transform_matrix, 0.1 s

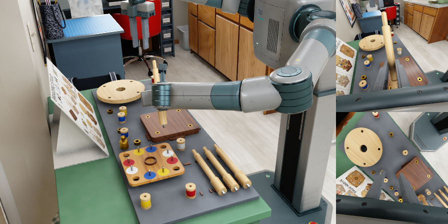R 608 -151 304, 0 0 -100, -63 78 -1, 40. L 614 99 187, -19 -87 -45, -98 19 5, 19. Base. Camera 917 1204 749, -25 -84 -48, -95 31 -5
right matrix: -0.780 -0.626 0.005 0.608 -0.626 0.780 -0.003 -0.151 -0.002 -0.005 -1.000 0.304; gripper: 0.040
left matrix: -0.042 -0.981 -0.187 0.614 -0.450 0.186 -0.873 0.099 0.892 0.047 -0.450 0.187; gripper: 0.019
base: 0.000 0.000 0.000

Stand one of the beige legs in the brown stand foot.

right matrix: -0.780 -0.626 0.005 0.608 -0.626 0.780 -0.002 -0.151 -0.002 -0.005 -1.000 0.304
left matrix: -0.025 -0.975 -0.220 0.623 -0.236 0.220 -0.947 0.032 0.971 0.028 -0.236 0.191; gripper: 0.000
